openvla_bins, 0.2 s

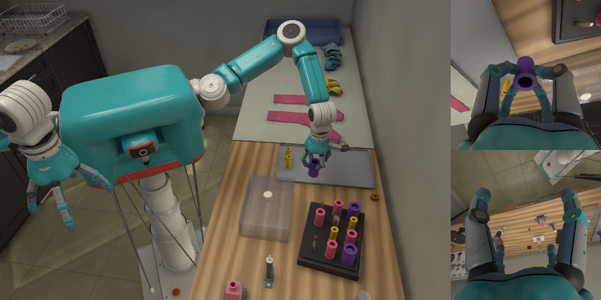R -305 95 663, 8 75 66, 95 -27 19, 126, tips 0 -73 123, 72 0 123, 0 72 123, -72 0 123. L 310 47 1160, 7 74 67, 23 64 -73, 30, tips 0 21 121, 22 0 122, 0 -22 122, -21 0 121. Base. Camera 969, -8 -75 -66

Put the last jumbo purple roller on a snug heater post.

128 128 128 128 128 128 255 128 128 128 128 128 128 128 128 128 128 128 128 134 145 97 128 122 121 30 128 128 128 128 128 128 128 128 128 128 128 128 128 128 128
